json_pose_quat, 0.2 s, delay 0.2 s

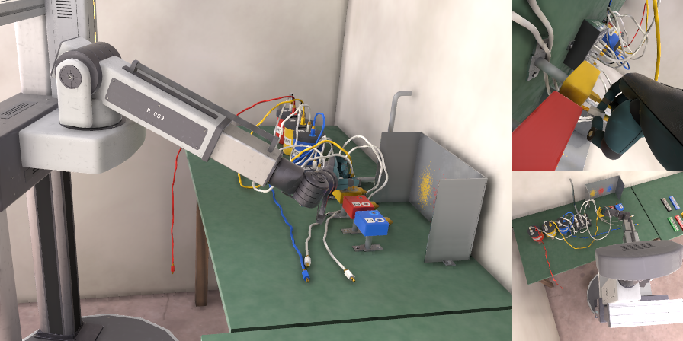R 725 139 924, 87 48 -10, -49 87 0, 0, tips 16 37 103, 19 58 104, 7 33 70, -8 29 64, -17 31 57. Base. Camera 610 -1323 1518, -10 92 -38, 99 13 5
{"arm": {"position": [0.725, 0.139, 0.924], "rotation": [0.649, -0.187, 0.718, 0.167], "gripper": 0.000, "thumb": [0.016, 0.037, 0.103], "index": [0.019, 0.058, 0.104], "middle": [0.007, 0.033, 0.070], "ring": [-0.008, 0.029, 0.064], "little": [-0.017, 0.031, 0.057]}, "base": [0.000, 0.000, 0.000]}

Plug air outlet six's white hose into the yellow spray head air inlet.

{"arm": {"position": [0.729, 0.140, 0.917], "rotation": [0.648, -0.187, 0.719, 0.167], "thumb": [0.020, 0.053, 0.093], "index": [0.023, 0.041, 0.092], "middle": [0.007, 0.033, 0.069], "ring": [-0.008, 0.029, 0.063], "little": [-0.016, 0.031, 0.057]}}
